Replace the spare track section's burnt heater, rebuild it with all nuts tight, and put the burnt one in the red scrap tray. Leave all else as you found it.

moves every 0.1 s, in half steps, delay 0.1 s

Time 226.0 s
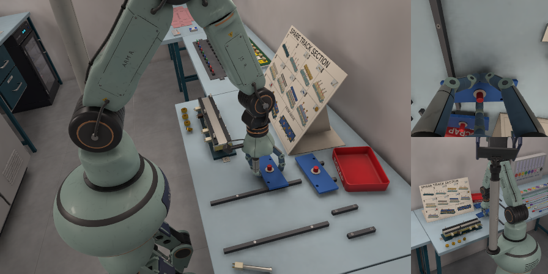C539 R520664402501600491531508595037t500494646i505504646m443533647e481524402

R506468493i485491489m518490501
R514470477502500499500t500512492i483490487m520488501
R526476459t500514492i481489486m523487501
R539480440502498499500t500514491i480488485m524486500
R548480425503498501500
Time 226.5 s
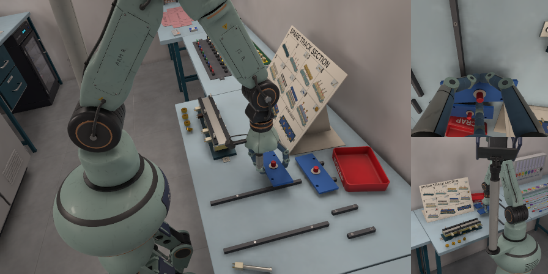C539 R524656396502600492531507595036t500494645i505503646m443533647e478521396

R555482416504500500500
R561482413504500500500
R564484416504500498500
R565488418504500498500
R569496418504500500500
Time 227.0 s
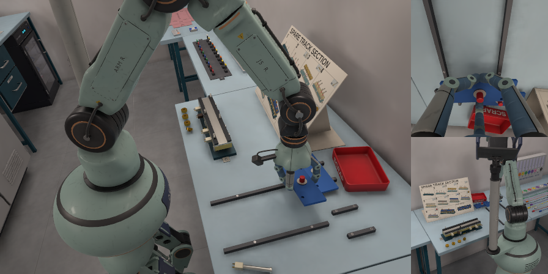C539 R541652373501600497530503595036t500494645i505503646m443533647e484526384

R569504423
R567516428502500499500
R561524439502500499500
R547524456502500499500
R533520471
